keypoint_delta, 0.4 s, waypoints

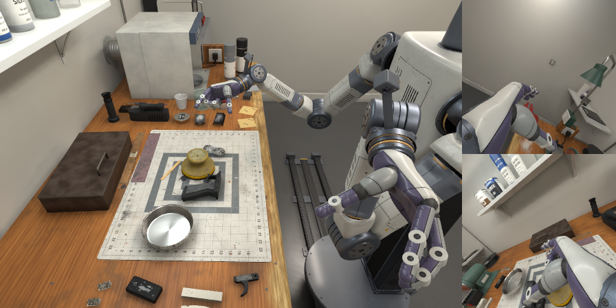R -62 474 835, -24 34 -91, -97 -4 24, 72, tips 15 -12 123, 15 105 124, 6 44 74, -10 40 67, -21 39 60. L 155 288 197, -77 37 -52, -51 15 85, 96, tips 15 12 123, 21 -106 124, 4 -106 125, -13 -107 122, -28 -104 102. Base. Camera 709, 0 63 78, 100 0 0

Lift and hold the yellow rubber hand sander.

R503614487445554526464553573t500500500i500500501m500500500r500500500l500500500 L500500500
